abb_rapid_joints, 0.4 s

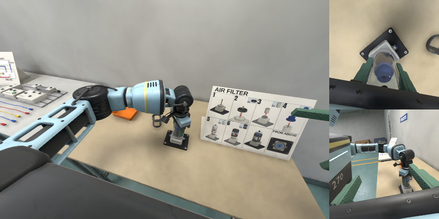R joints 34 43 17 125 -51 79 -40, 342 -231 1226, 6 100 -7, 99 -5 9, 110. L joints 99 17 -90 87 -97 87 -163, 494 47 951, 0 0 -100, 79 61 0, 50. Torso joints 481. Base. Head 15 42. Camera 141 22 1409, 71 20 -67, 26 -96 0
T_ROB_R: MoveAbsJ [34.4,42.8,16.6,124.9,-51.2,78.7,-39.6], vmax, fine, tool0;
T_ROB_R: g_MoveTo 110.0;
T_ROB_L: MoveAbsJ [98.7,17.4,-90.4,86.6,-97.1,87.0,-163.2], vmax, fine, tool0;
T_ROB_L: g_MoveTo 49.8;
Set_torso [480.6];
Set_base [0.0,0.0,0.0];
Set_head [15.3,42.2];

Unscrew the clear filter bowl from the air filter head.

T_ROB_L: MoveAbsJ [97.7,17.3,-88.9,86.4,-98.1,88.2,-125.4], vmax, fine, tool0;
T_ROB_L: g_MoveTo 40.1;
Set_base [-0.1,0.0,0.0];
Set_head [15.2,42.2];
